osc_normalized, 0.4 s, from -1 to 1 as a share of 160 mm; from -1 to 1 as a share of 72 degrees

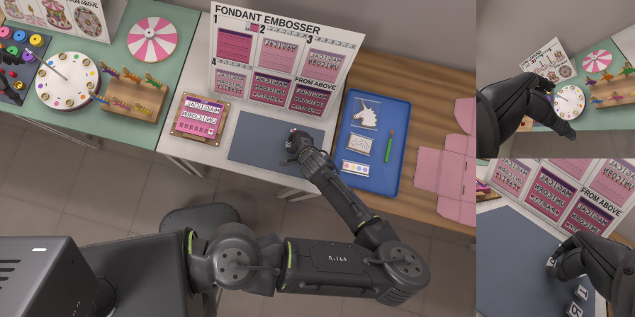R 334 -431 25, 9 24 -97, 94 -34 0, 7, tips 13 26 104, 13 54 105, 5 37 60, -8 34 53, -18 33 48. L 511 204 350, 0 0 -100, -100 0 0, 81, tips 13 10 103, 18 -89 104, 3 -90 105, -11 -90 102, -24 -88 86. Base. Camera 140 -239 909, 20 -2 -98, -17 -99 -1

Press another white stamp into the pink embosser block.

[0.010, 0.023, 0.131, 0.000, 0.000, 0.000, 1.00, 0.002, 0.009, 0.004, 0.000, 0.000, 0.000, 0.001, 0.001, -0.019, 0.000, 0.000, -0.009, 0.004, 0.004, -0.013, 0.000, 0.000, 0.000, 0.000, 0.000, 0.000, -1.00, 0.000, 0.000, 0.000, 0.000, 0.000, 0.000, 0.000, 0.000, 0.000, 0.000, 0.000, 0.000, 0.000, 0.000, 0.000, 0.000, 0.000, 0.000]
